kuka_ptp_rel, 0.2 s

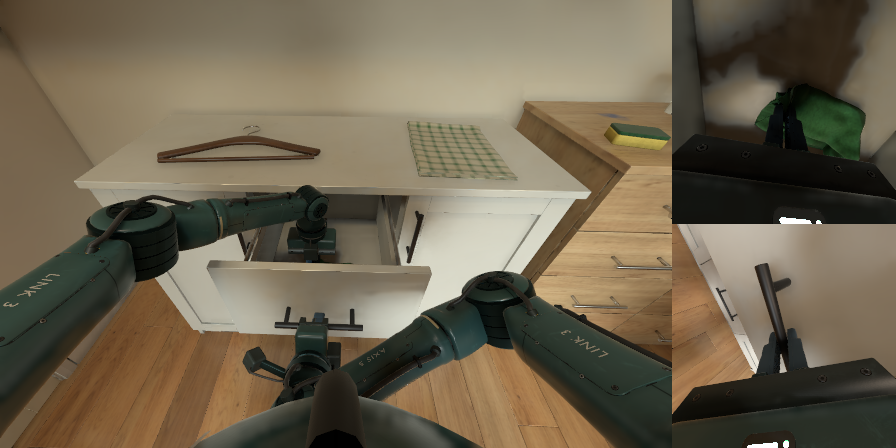R joints 59 4 -112 112 -1 -111 22, 372 33 671, 86 -4 -51, 51 -2 86, 12. L joints 77 8 -101 54 85 -73 47, 556 59 617, 0 3 -100, -2 -100 -3, 5. Torso joints 220. Base. Head 0 41. Camera 113 0 1156, 75 0 -66, 0 -100 0

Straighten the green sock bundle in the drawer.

R: GRIP(0.2)
L: PTP_REL {A1 1.05, A2 -5.64, A3 -2.28, A4 -4.45, A5 -1.73, A6 -5.32, A7 1.50}
L: GRIP(0.0)
